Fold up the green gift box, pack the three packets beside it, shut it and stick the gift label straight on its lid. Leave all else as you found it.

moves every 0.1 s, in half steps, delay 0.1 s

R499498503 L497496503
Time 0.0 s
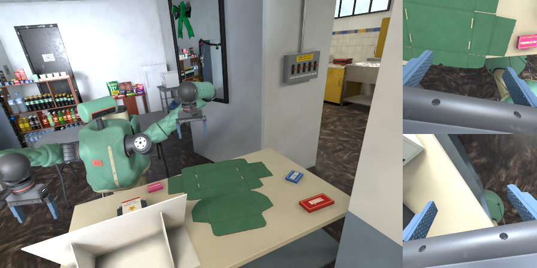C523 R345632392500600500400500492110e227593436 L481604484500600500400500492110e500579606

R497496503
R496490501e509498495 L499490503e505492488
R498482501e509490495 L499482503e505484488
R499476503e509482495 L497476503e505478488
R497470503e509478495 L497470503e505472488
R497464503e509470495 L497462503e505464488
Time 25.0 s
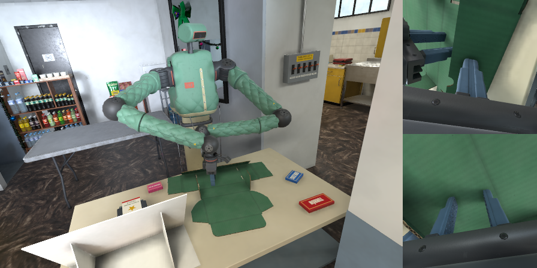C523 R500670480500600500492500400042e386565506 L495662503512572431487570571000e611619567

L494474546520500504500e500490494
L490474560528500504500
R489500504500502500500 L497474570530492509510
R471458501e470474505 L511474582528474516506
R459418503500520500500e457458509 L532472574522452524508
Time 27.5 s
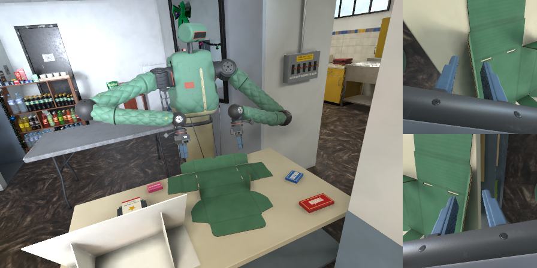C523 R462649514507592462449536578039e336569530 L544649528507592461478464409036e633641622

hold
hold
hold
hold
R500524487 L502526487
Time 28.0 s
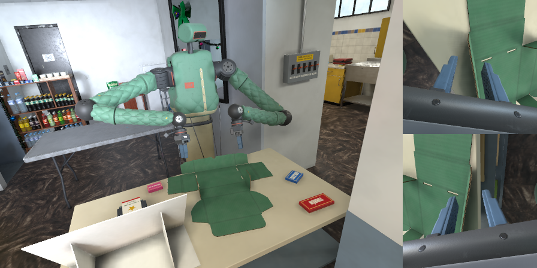C523 R462649514507592462449536578039e336569530 L544648529507592461477464410039e633641622

R503548476500500500493 L506552473500500500493
R505550477e517524493 L507552475
R503536484498500501461e516512491 L503536484500500500464
R501518491e511510494 L502518493
R503502495e505506496 L503502495498502501500
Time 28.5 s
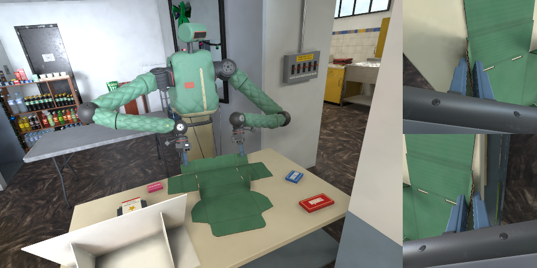C523 R463659509506592461449537578009e338573529 L544659523507592462478464409009e632643624

R499500492501496502500e507500496 L503498491499504498500
R504498486502490506500e513488488 L503496482503510495500
R512496479501470516500 L500494475506530486500
R521494474498448526500 L499492469507552475500
R532492475496428535500e554454458 L491492465506572465500e516448432
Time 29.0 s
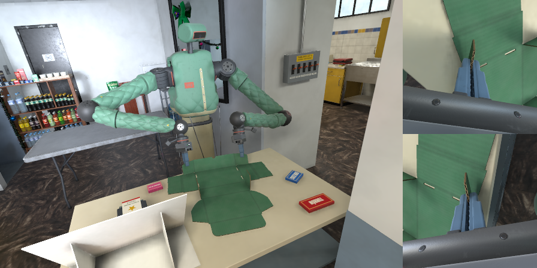C523 R466657504508592461430533563002e342569526 L544657517505592461455467417002e633638617

R540492479494414540500e565442452 L483492467506586460500e514442426
R546494486492408542500e572440450 L477494474508592458500e511444427
R548496493492408540500e575444453 L472496479506592458500e506448433
R549500501493408538500e577446459 L469498489504592461500e502452441
R549502508493410538500e580446462 L467502496504592461500e500454446
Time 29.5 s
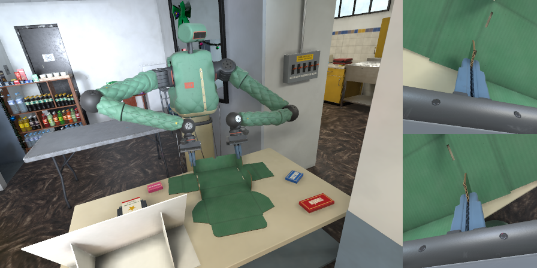C523 R477655500506592462401500484002e359552515 L537655510506592461402499481002e637623600

R547506515493408538500e585444465 L465506503506594460500e498454448
R542508520493410538500e587446468 L467508508507592462500
R536510526492412536500e576464476 L471510515505590463500
R530512528494414535500e555488483 L474512519506586465500
R522514531496420533500e540504487 L480512523506578467500
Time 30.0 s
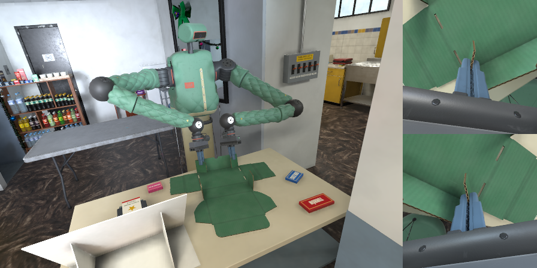C523 R487656504507592461444471422002e376540508 L529656511506592461422529555002e638613590

R517514528495428531500e530512488 L484512524505572469500
R510510518497458518500e515516493 L492508515504542480500
R504504505499492503500e501516497 L499502504503508495500
R497498490503532484500 L507496489498466513500
R492492475507572468500e449552512 L518490478497426530500
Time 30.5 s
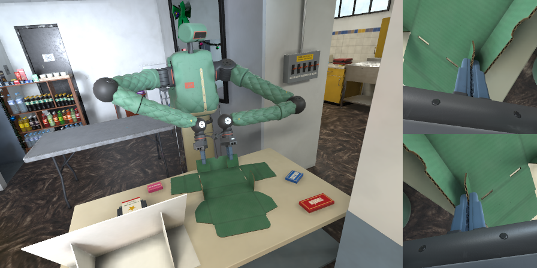C523 R489658508506592461481462409002e382541507 L527658515506592461452537580002e639606586

R480490469508594460500e435566519 L528488475494406540500
R471490469505598456500e431572526 L534490481492400540500
R465494475505602456500e426574530 L538492488492396542500
R463496482504594459518e434568531 L538496494492404540518
R474498491502560474500e460544521 L525498498495438525500
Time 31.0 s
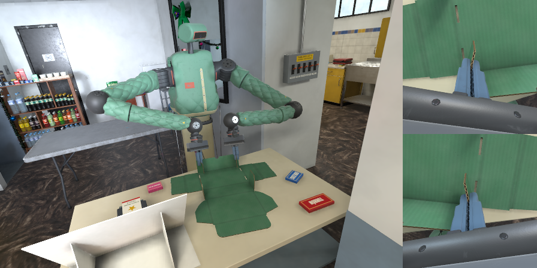C523 R483655500506592462409490461002e364556512 L536655509506592462401510508002e638617595

R491500497499520492500 L508500499499478509500
L503500501499494503500
hold
hold
hold
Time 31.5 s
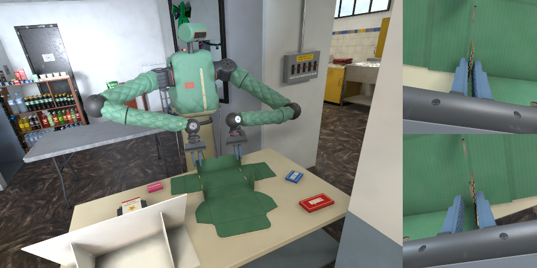C523 R481655499506592461403497477020e359561515 L538655509506592462401503490018e638621599

hold
R498492507499502498500 L497490505
R491460519501508496500 L497460518499492503500
R488432527503512495512e483474507 L500430527501490504514
R495440512517510501500 L511438507517514501500
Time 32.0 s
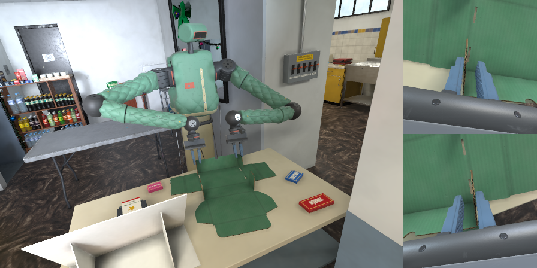C523 R479648502507592462402500482020e356558516 L538647512506592462401501485020e639619599

R508468491533504506527 L519468475535542497529
R516482478542500506500 L523480455543554497500
R521484474542500506518 L524482450541558496518
R533488477533500504500e547494477 L520484445534566495500
R543496482522500504519 L517488440527570498513e474466437
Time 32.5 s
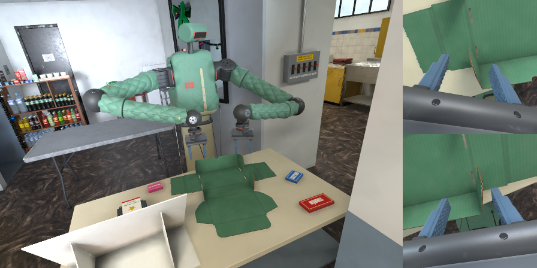C523 R484642498501600492401500483065e360554514 L544642502499600492404502529063e639610589

R548502485511500503500 L511494434517574501500e466466439
R554508485504500501514 L508498426509578503513
R557528488 L506508425508580504500
R559536488 L506508420506578505511
R551548494 L503520424506574505500
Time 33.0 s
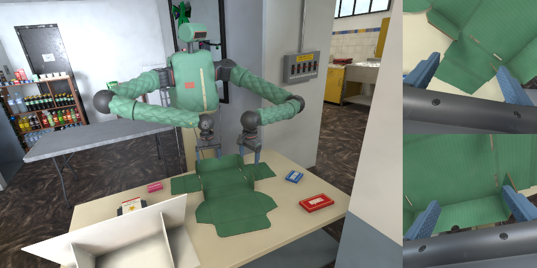C523 R500648493500600500401500483098e380557507 L547643480497600508455491589101e630600572

R540556502 L500536433506568505500
R527548506 L494542460503542503500
R517530507497500499503 L491542490
R506514506 L493526504
R501502504
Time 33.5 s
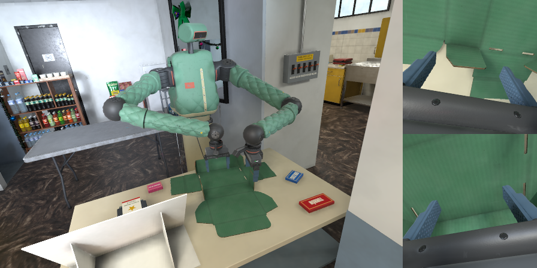C523 R508659493500600500401500483100e388564505 L547653470498599513487487598100e623601565

L499496503497500499500
L498498501
hold
hold
hold
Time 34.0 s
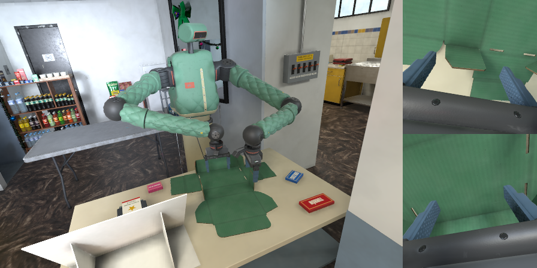C523 R508659493500600500401500483101e388565505 L547653470498599512487488598100e623602566

hold
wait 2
R497498503 L497496503
L495496504
R497496503
hold
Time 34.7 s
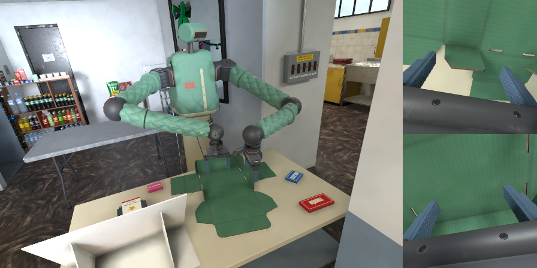C523 R507659493500600500401500483101e388565505 L547653470498599512486488598100e623602566

hold
hold
R499526503 L499512504
R501552502500498500500e521538500 L500524506500498500500
R501550502e521534500 L500518506
R500530500e515522500 L498502507
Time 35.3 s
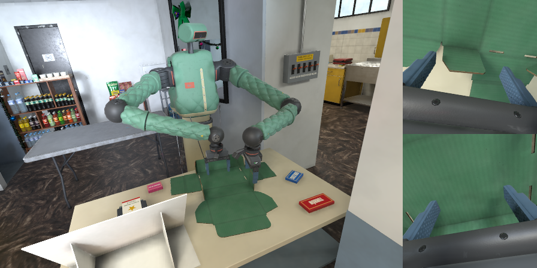C523 R508667493500600500402500482101e390569505 L547657471498599512486488598100e623603567

R497518503 L497496509
R497512503 L495496512
R497512503 L495496512
R497516503 L495498512
L496490514e496496495
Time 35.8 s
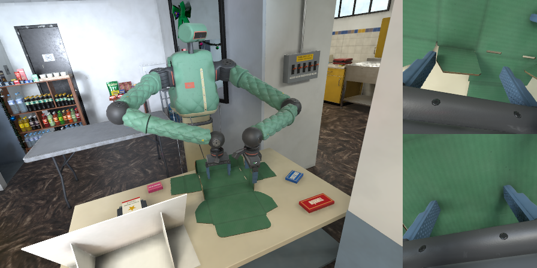C523 R508669493500600499402500483100e390570505 L546657473498599511486489598101e624604568

L495482518
L494476527
L492474534
L490474541
L487480546
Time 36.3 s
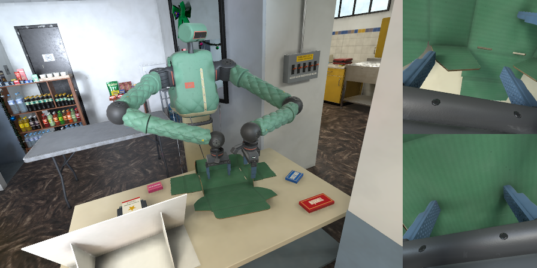C523 R508670493500600500402500482100e390570505 L545651478498599510485490598102e628602570

L488486550
L488492550
L487498550
L487504550504502501507
L490512547506506500500
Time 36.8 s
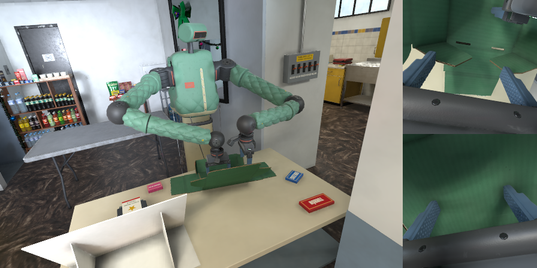C523 R508670493500600500402500482100e390570505 L542648491499600510486490598101e632602575

L495516544506508500500
L496522535503506501500
L496524522500504500490
L497524509498500501500
L496524501498496501483
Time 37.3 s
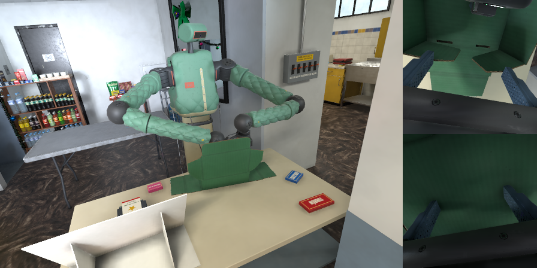C523 R508670493500600499402500482100e390570505 L541650498499600508490492599107e635604579

L496526495500494500500
R495506504502500499472 L494524495497492499494
R488454502 L496526495496492499500
R477394499500500500460e473448500 L497524497494492500500
R460370492500502500460e453428504 L497526499e496508499
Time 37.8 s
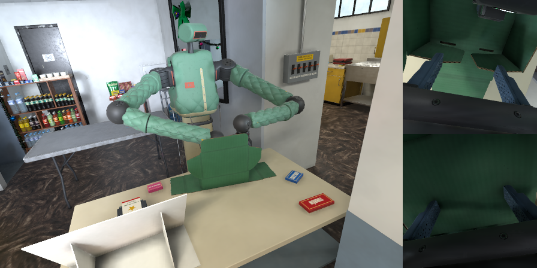C523 R507666493500600500402500482092e389569505 L541651497500600503485497599081e634605579

R438382488500500500460e437438514 L499526503500498500500
R401434479500500500476e410464526
R370476466500500500483e391484539 Le491514499
R356504464e387500548
R354508464500500500493e389498554
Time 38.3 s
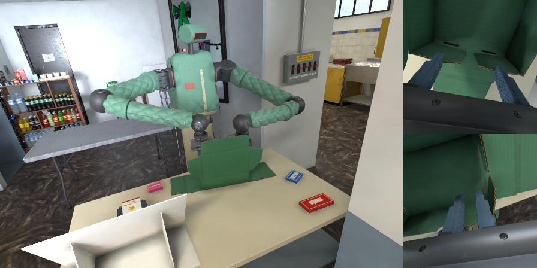C523 R486644488500600499402500482015e366555511 L541651496500600500483500599081e635605579

R356520470e399508557
R360524469501500502494e409510556 Le491512497
R380548473e431520547
R404576480e456534533
R443572486e485530513
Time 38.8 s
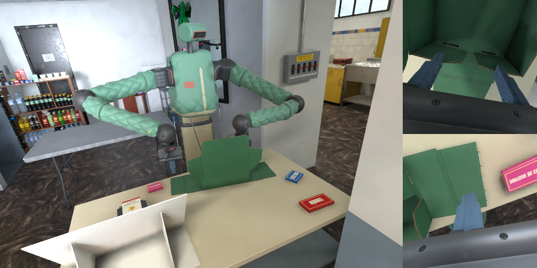C523 R448652479500600500402500482000e339557527 L540651496500600500483500598081e635604580

R480564498e504532499
R500532500e512518492
hold
hold
hold
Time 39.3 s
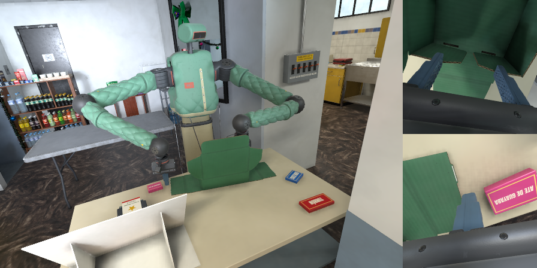C523 R440665477500600500402500482000e336562529 L540651496500600500483500598081e635604580

hold
hold
R503498501
R506498500
hold
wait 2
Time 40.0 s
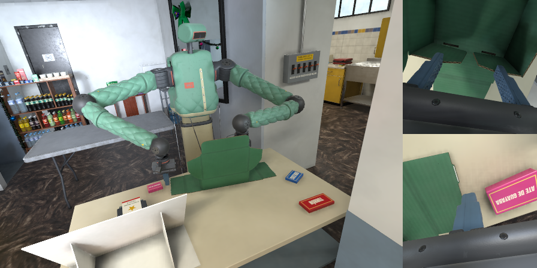C523 R441665477500600500402500482000e336562529 L540651496500600499483500598081e635604580

R500514500
R500528500
R503528501
R505518503
R512508505
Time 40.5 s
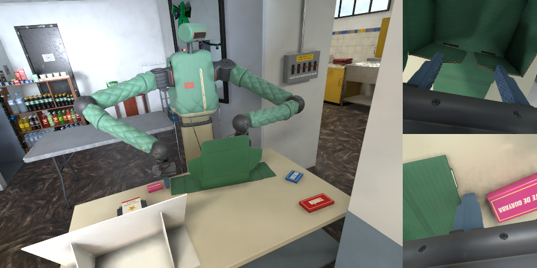C523 R441670476500600500402500482000e337564528 L540651496500600500483500598081e635604580

R518504505499500498500
R518496505
R511486503501500496500
R514470504e503492497
R518458505501500496500e501486497
